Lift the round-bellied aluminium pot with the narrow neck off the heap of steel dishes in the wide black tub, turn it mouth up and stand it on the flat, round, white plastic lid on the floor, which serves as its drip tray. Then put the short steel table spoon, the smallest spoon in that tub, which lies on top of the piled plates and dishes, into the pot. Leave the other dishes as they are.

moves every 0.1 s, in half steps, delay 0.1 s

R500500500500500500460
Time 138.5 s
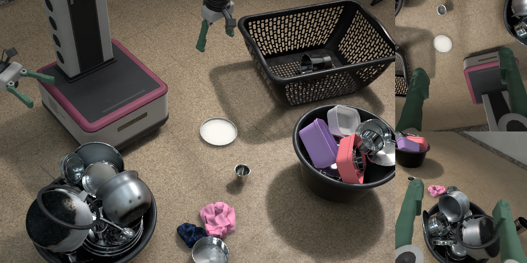C548 R398779527590523463463495407100e341713578 L526744549500600500423500436100e491707596

R506506499499498504460
R517514494496494511460
R532526485492488520500
R546538476484484532460
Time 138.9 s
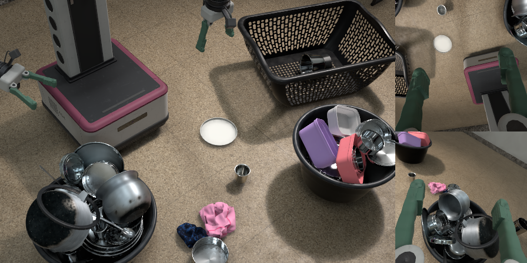C548 R401781526590528465467491406093e342713578 L526744549500600500423500436100e491707595

R554540466477482538460
R554536456472484539500
R555528453469486537500
R556520455469486535500
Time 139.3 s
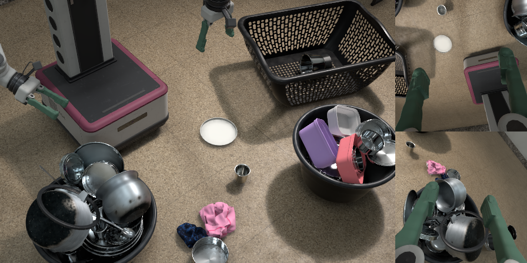C548 R413789518584545470485467407058e349719575 L526744549500600500423500436100e491707595

R558514457468488533500
R561510458468490531500
R563504460466492532500
R567498461466494532500
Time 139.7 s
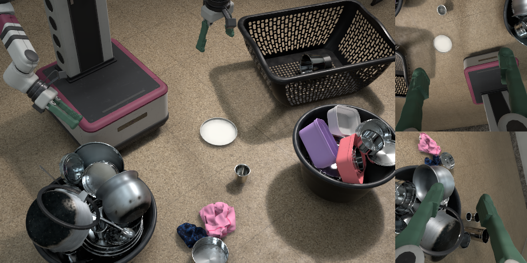C548 R428792507573557464507441420049e367728577 L526744549500600500423500436100e491707595

R568492465467494530500
R567486469469496529500
R555486478474498524500
R538488488483498516500
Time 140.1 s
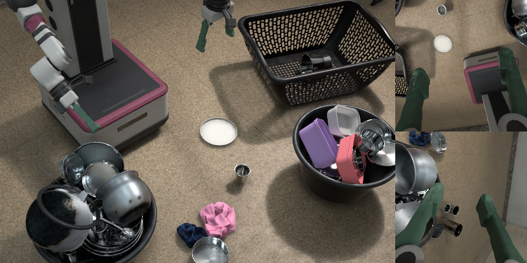C548 R442789500563562453523427436049e384731579 L526744549500600500423500436100e491707595

R521492493491498508500
R508498498497500503500
hold
hold
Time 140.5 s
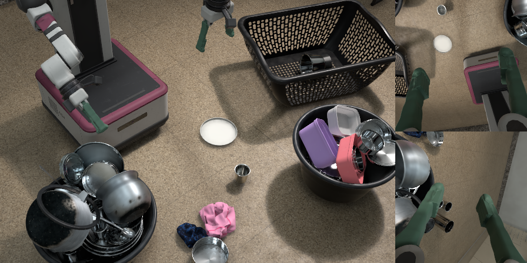C548 R445788499561562450526425439049e388731579 L526744549500600500423500436100e491707595

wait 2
R498502500
R498508500e500506500 L500506500e500506500
R500516500e500518500 L500516500e500518500
R502526500e500528500 L500528500e500528500
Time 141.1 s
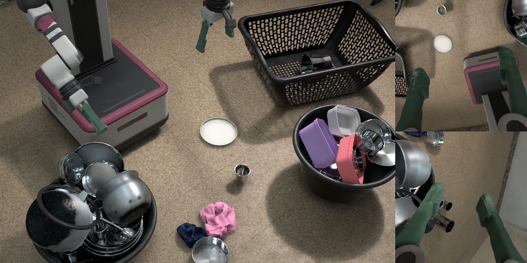C548 R444789500561562450526425439049e388732579 L526745549500600500423500436100e491708595

R502536500e500536500 L500536500e500536500
R500546500e502540500 L500546500e498542500
R500550500e502542498 L500552500e498544502
R500546500e502540498 L500548500e498542502
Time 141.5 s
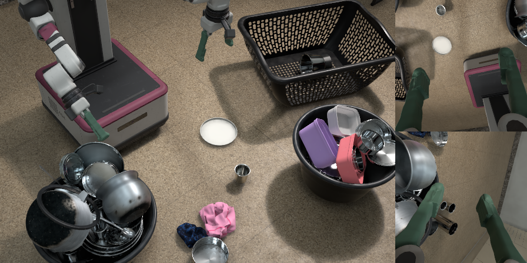C548 R445798500561562450526425439049e388739579 L526754549500600500423500436100e491715596

R498542500e500540500 L500542500e500540500
R498540500e500540500 L500538500e500540500
R500538500e500540500 L500536500e500540500
R500538500e500540500 L500538500e500540500
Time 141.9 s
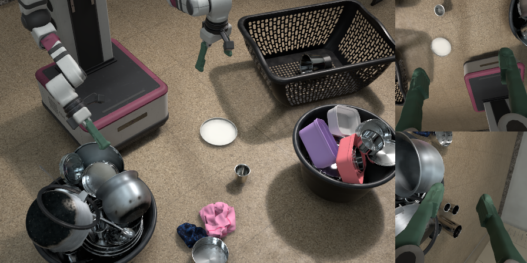C548 R445808500561562450526425439049e388748579 L526764549500600500423500436100e491725596

R500540500e500540500 L500540500e500540500
R500538500e500540500 L500538500e500540500
R500538500e500540500 L500538500e500540500
R500540500e500540500 L500540500e500540500
